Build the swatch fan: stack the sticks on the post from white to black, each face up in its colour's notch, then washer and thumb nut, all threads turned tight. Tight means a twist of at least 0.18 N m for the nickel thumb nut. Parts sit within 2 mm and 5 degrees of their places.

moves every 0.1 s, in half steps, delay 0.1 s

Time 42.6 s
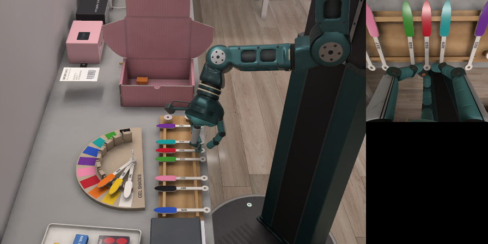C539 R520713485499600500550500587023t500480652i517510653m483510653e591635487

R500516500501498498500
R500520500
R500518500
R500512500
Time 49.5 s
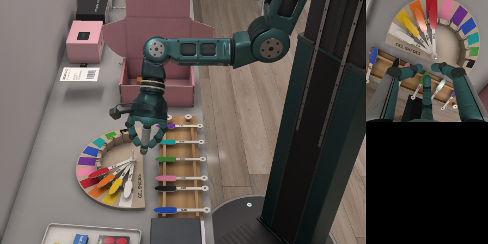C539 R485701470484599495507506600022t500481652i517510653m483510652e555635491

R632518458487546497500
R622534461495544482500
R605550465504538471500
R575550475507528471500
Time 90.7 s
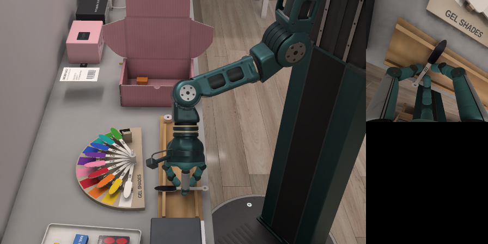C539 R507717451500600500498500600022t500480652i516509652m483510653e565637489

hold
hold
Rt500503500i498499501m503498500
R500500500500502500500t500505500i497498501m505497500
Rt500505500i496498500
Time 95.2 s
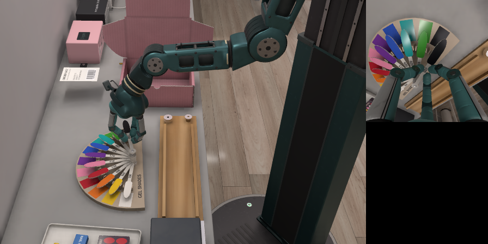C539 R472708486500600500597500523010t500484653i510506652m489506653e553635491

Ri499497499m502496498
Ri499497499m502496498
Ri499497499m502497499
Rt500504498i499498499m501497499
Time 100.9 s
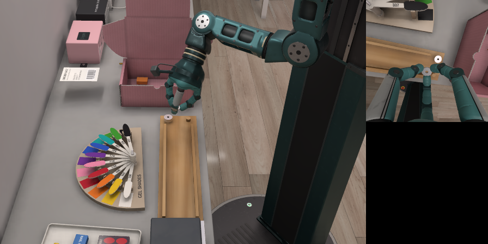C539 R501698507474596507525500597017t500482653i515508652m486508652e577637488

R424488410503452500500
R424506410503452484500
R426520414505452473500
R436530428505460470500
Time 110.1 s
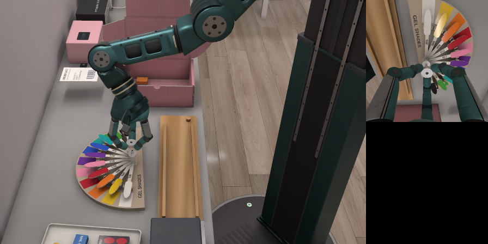C539 R473702473499600500415499552021t500481652i516509652m483510652e520619487

R502506501
R500504500
R500504500
hold
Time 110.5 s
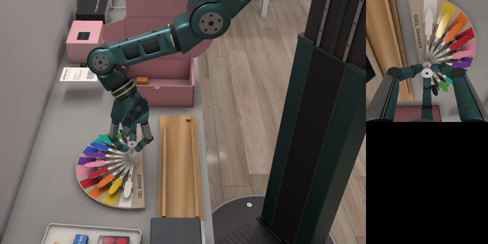C539 R474703473499600500414500552021t500481652i516509652m483510652e518618487

hold
hold
R500502500
R500504500
R500506500
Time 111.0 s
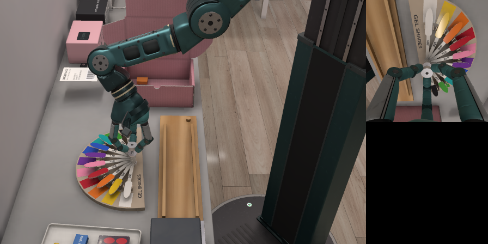C539 R474704473500600500415500552021t500481652i516509652m483510652e518617487

R500508500
R500512500
R500514500
R500508500
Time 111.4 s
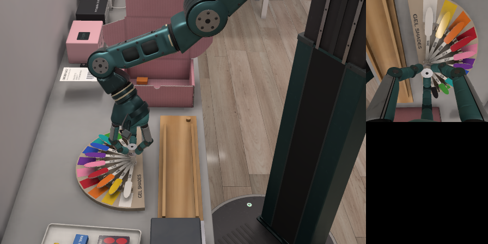C539 R474706473499600500414500552021t500481652i516509652m483510652e516616487

hold
hold
R500502500498518499500m507495496
R501500498500540497500m507495496
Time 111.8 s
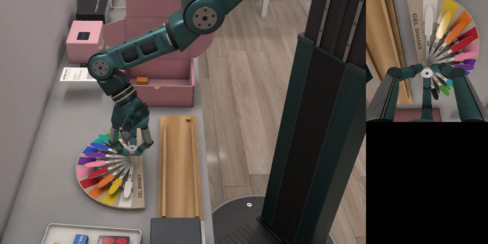C539 R474707473499600500414500552021t500481652i516509652m483510652e515615486

R503500500500564500500m507494497
R503500500500582500500m507494497
R503500500498588499500m507494497
R501502498498586499500m507494496
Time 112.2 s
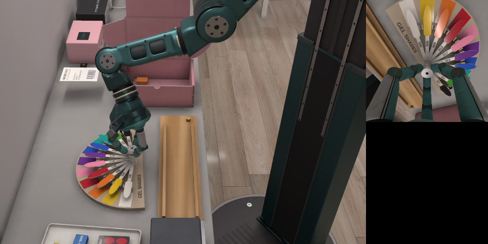C539 R474707473500600500445500584021t500482652i516509652m483510652e524622489

R501502498500586500500m507494496
R500500500499588502500m507494496
R501500498499588502500m507494496
R501500498499586502500m507494496
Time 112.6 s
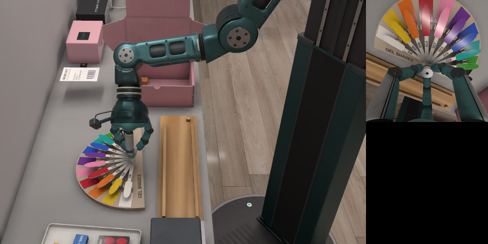C539 R473707473500600499508501600021t500482652i516509652m483510652e538630491

R500500497500586500500m507495496
R498500499500586500500m507495497
R501502498502584501500m507495497
R501502498502576501500m507495497
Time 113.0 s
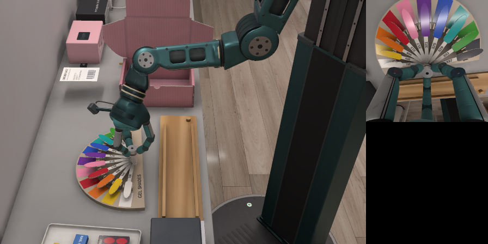C539 R473707473500600499567501574021t500482652i517510652m483510652e549634490

R501502498500558500500m507495496
R501502498501540498500m507495496
R501502498501520498500m506495497
hold
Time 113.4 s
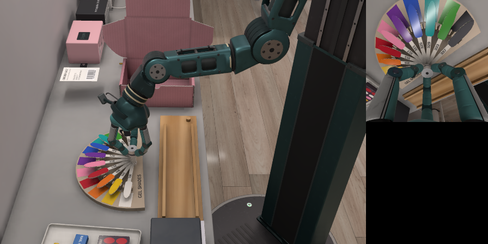C539 R473707473500600499593500538021t500482652i517510652m483510652e554635488

hold
Rt500504498i494496497m505496498
R501502498500496500500t500501499i498499499m502499499
R503502500500494500500t500499500i501500500m499500500
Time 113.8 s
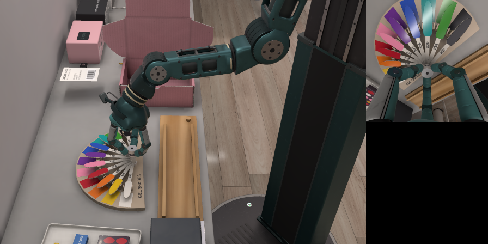C539 R473707473500600500593500536021t500482652i517510652m483510652e554635488

R502502501501494498500t500499500m499501500
R500500500501494498500t500498500i501501500m498501500
R500498500500492500500t500498500i502501500m498501500
R498496499503478497500t500497500i503502500m497502500
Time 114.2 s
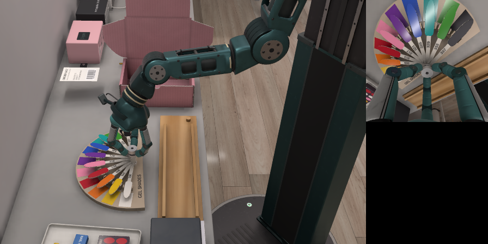C539 R474707473500600500592500540026t500479652i519511653m482511652e553635488

R497494497504460493500t500497500m498501500
R494496498507438492500
R497498497507418492500
R500498497509404492500t500499500m499501501
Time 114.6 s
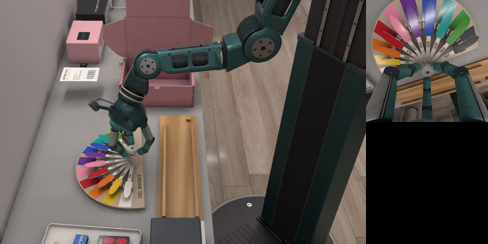C539 R473706473504600505571494570031t500476652i521512653m479512652e549633489

R501498498511396494500
R501498498507392498500
R503498500501390498500
R503500503500392500500
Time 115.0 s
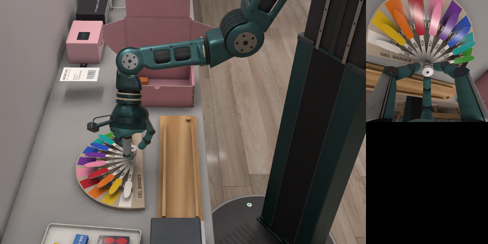C539 R474706472500599513500487599033t500475652i521512653m478512653e539630488

R503500503500392500500
R502500501501392498500
R502500501501392498500
R502500501500392500500
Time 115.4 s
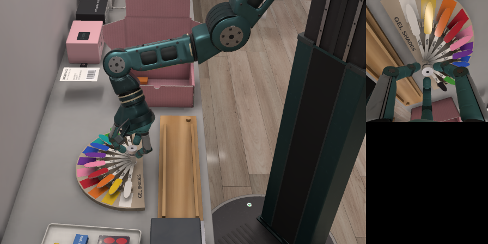C539 R474706473490599509427486567033t500475652i521512653m478513653e530626487

R500500503498392499500
R499500502500392500500
R499500502500392500500
R499498502501390498500
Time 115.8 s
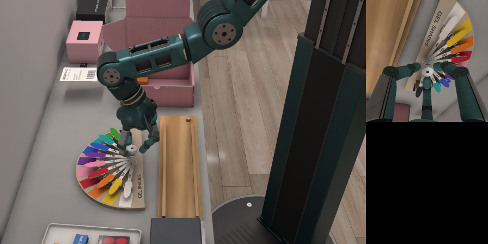C539 R474706473486599499401486492033t500475652i521512653m478513653e525622483

R499498502500392500500
R500500500500392500500
R499500502502392501500
R499500502502390501500
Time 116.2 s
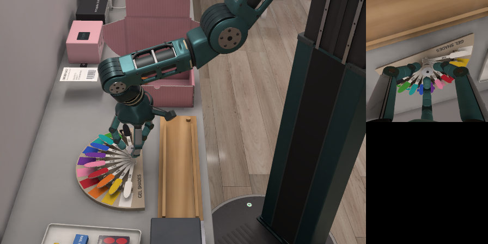C539 R474706473492599489439487422033t500475652i521512653m478513653e527623481

R499500502500392500500
R498500499500392500500
R498500499502392501500
R497500500502392501500
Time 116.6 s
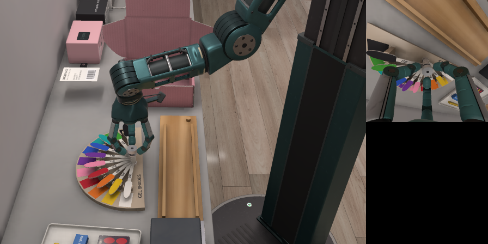C539 R473706473502599487516486402033t500475652i521512653m478513653e535628481

R498502499500392500500
R498502499500394500500
R498500499500396500500
R500502497500404500500
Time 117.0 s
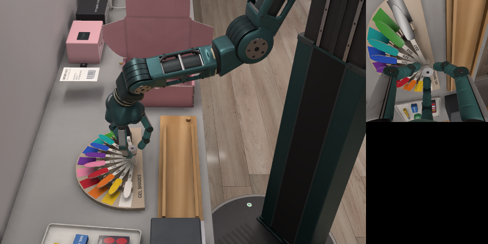C539 R473706473511599493582487444033t500475652i521512653m478513653e542631483

R501504498500418500500
R503504500500440500500
R502504501500460500500
R502502501500480500500
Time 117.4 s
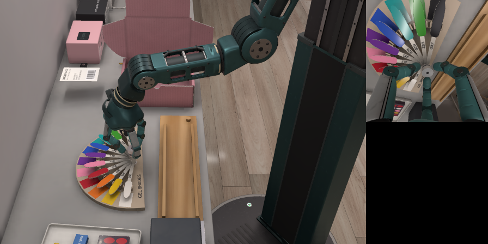C539 R473707473514599500599486495033t500475652i521512653m478513653e546632485

hold
hold
R500500500498500499500t500503500i497498500m503498500
Rt500505500i495497500m505497500
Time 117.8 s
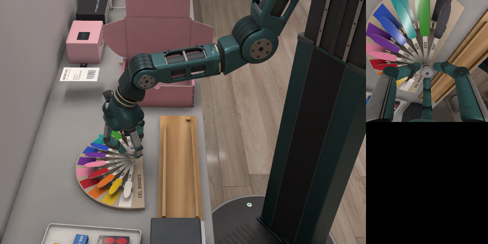C539 R473707473514599500599486501033t500475652i521512653m478512653e546633486

Rm505497500
Rt500501500i498499499m502499499
Rt500503498i495497497m506497497
Rt500507497i491495495m510494495
R500500500500504500500t500508497i489494495m511493495
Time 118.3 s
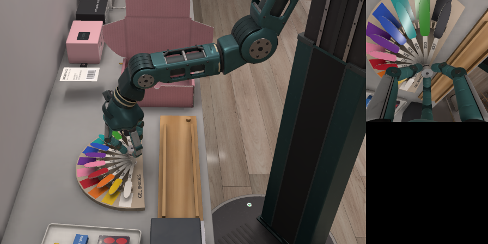C539 R473707473514599500599486501023t500480652i517510652m483510652e546632486

R499500502502520501500
R499498502500538503500
R499498502499562502500
R497500503500582500500m511494494
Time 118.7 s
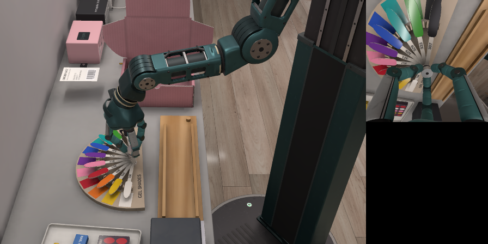C539 R473707473513599497597487480021t500481652i516509652m483510652e546632485

R497500503502596501500
R500498503502606501500
R500498503500610500500
R500500503500610497500
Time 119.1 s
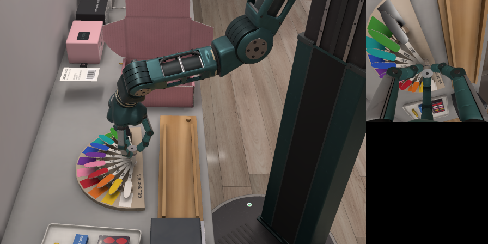C539 R473707473507599489558487420021t500481652i516509652m483510652e542631483

R502498501500610497500
R503498503500610500500
R504500501500610500500
R503500500500612497500
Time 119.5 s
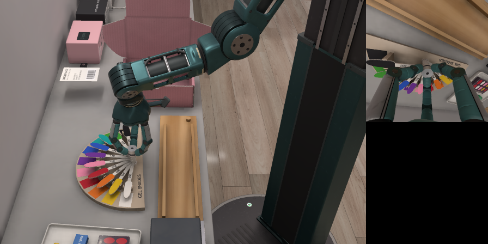C539 R474707473496599487480487403021t500482652i516509652m483510652e534627480

R503498500500612497500
R503498500498610499500
R501500498498610499500
R503500497498612499500
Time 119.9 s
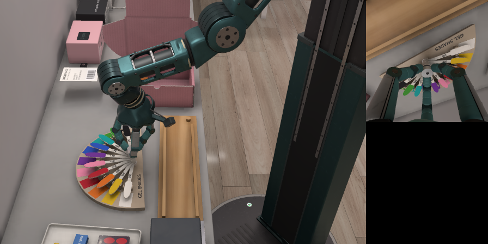C539 R474707473488599494415487449021t500481652i516509652m484509652e526622481

R503498497497612500500
R503498497497612500500
R500500497497612500500
R500500497497612500500i489494494m510495495
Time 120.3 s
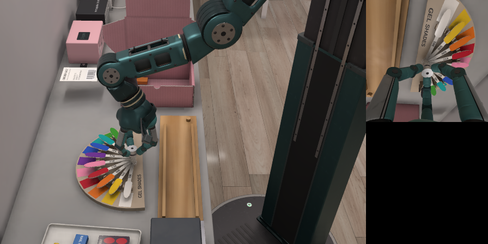C539 R474707473487599505405486529021t500481652i516509652m484509652e525622484

R500498497497610500500
R500498497497610500500
R500500497497612500500
R497500497499612502500
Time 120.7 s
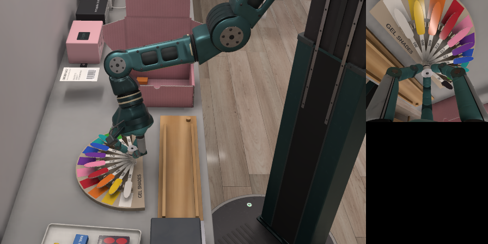C539 R474707473495599513458486590021t500481652i516509652m484509652e530626487

R497498497497612503500
R497498497497610503500
R496498499499610502500
R496500499500608503500
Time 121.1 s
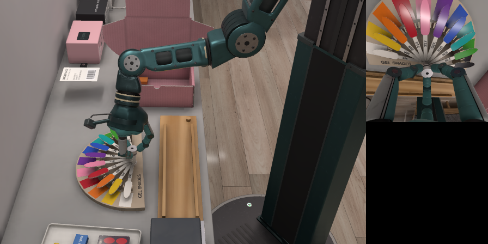C539 R473707473506599512539487591021t500481652i516509652m484510652e539630488

R497500500502598501500i490495495m511495495
R499498502500584500500
R500500500500560500500
R500500500500538500500
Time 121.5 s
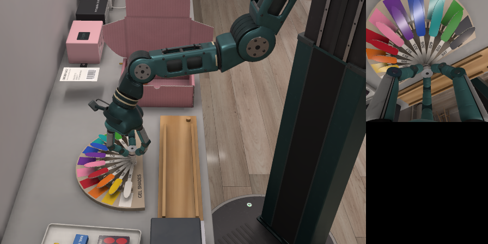C539 R473707473512599506588486546021t500481652i516509652m483510652e545632487

R500500500500520500500
hold
hold
R500500500500498500500t500505498i492496497m508496497
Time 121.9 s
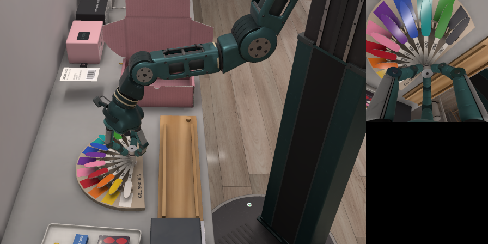C539 R473707473513599504593486535021t500481652i516509652m483510652e546632487

R500500500500496500500t500502499i497499499m503499499
R500500500501494498500t500499500i501500500m499500500
R500500500501494498500t500498500m499501500
R501498498500494500500t500498500i501501500m499501500
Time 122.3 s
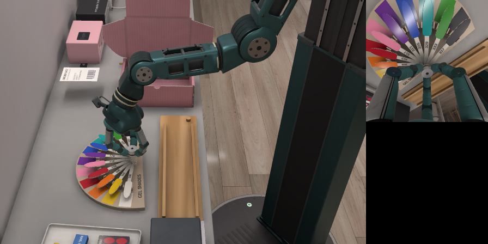C539 R473707473513599505592486538023t500480652i517510652m482510652e545632487

R501498498500492500500t500498500i502501500m498501500
R500496500500478500500t500498500i502501500
R498496499499460502500
R500496497499438502500t500498500i502501500m499501500
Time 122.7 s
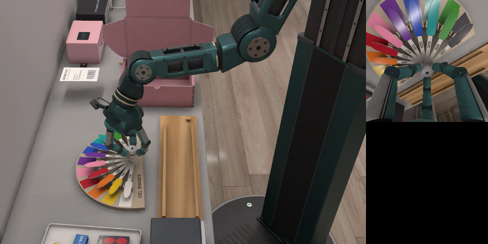C539 R473706473512599507586486549028t500478652i519511652m480511652e545632487

R500498497499418502500i502501500m499501500
R501498498500404500500t500498500
R501500498500396500500
R503500500500392500500
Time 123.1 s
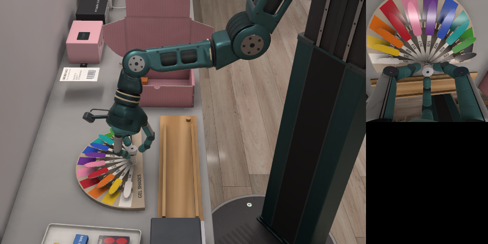C539 R474706472505599512539487591032t500476652i521512652m479512652e542631488

R502500501500392500500
R502500501498392499500m499500500
R502500501498392499500
R502500501500392500500
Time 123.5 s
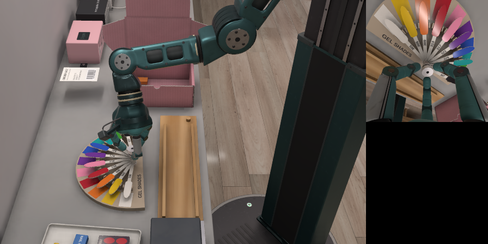C539 R474706473495599512460487591032t500475652i521512652m479512652e534628488

R502500501501390498500t500500501
R502498501501392498500
R500498503500392500500
R502500501500392500500
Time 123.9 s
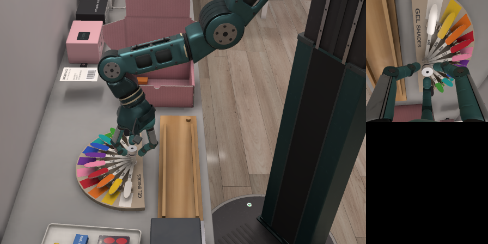C539 R474706473488599504406487532033t500475653i521512652m478512653e526623485

R500500503500392500500
R499500502500392500500
R499500502500392500500
R499500502500392500500
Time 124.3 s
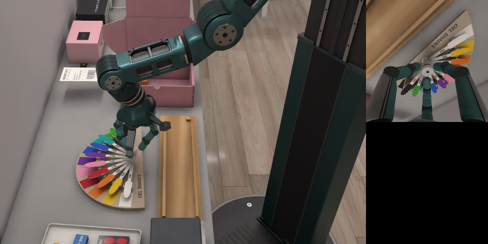C539 R474706473488599493413487453033t500475653i521512652m478512653e525622482

R499500502500390500500
R498500499502390501500
R499500502502392501500
R499500502500392500500
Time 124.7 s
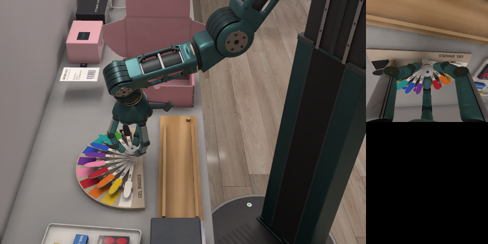C539 R473706473497599487476487404033t500475653i521512652m478512653e530625480

R498500499500392500500
R498500499502392501500
R498500499502392501500
R498500499500392500500
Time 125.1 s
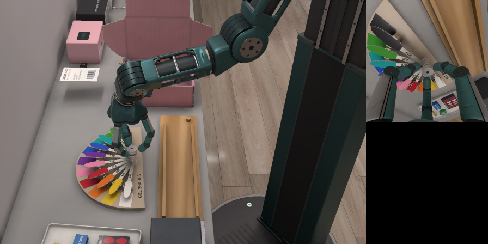C539 R473706473507599489554487417033t500475653i521512652m478512653e539630482

R498500499500396500500
R500502497499406502500
R501504498498418499500
R500504500500440500500
